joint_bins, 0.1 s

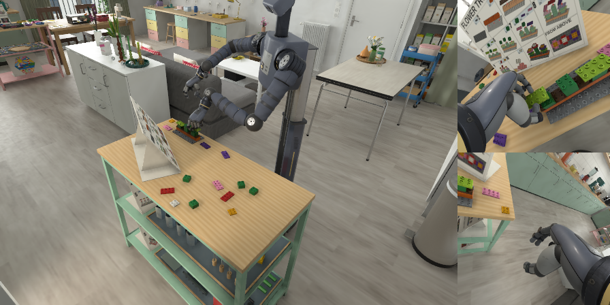R joints 47 68 -69 114 36 -57 60, 508 -313 116, -1 0 -100, 100 -4 -1, 48, tips 15 15 124, 24 78 125, 6 78 125, -10 40 66, -21 39 60. L joints 33 11 -52 94 -4 -100 77, 540 72 74, 0 0 -100, -86 -51 0, 16, tips 18 -25 107, 17 -67 108, 7 -45 63, -10 -42 56, -22 -42 51. Torso joints 829. Base. Camera 697 1470 893, -20 -79 -57, -97 23 3

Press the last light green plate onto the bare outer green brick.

128 128 128 128 128 128 128 128 128 128 128 128 128 128 128 128 128 128 128 128 128 128 128 127 127 128 124 127 130 129 3 128 128 128 128 128 128 128 128 128 128 128 128 128 128 128 128 128 128 128
